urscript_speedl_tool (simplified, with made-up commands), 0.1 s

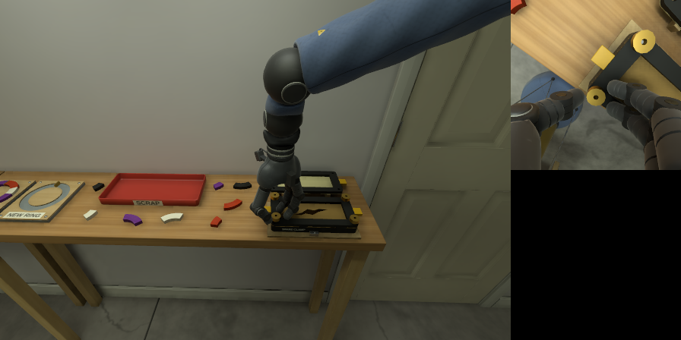R 53 464 459, 0 100 -1, 84 1 55, 28, tips 0 -26 176, 15 24 178, -15 25 178. Base. Head 2 35. Camera 1414, 0 58 82, 100 0 0

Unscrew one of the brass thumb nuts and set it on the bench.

speedl(in_tool([0.001, -0.001, -0.009, -0.01, -0.02, 1.83]), a=5)
rq_move(208)
set_thumb([0.000, 0.000, 0.000])
set_index([0.000, 0.000, 0.000])
set_middle([0.000, 0.000, 0.000])
set_base([0.000, 0.000, 0.00])
set_head([0.00, 0.00])
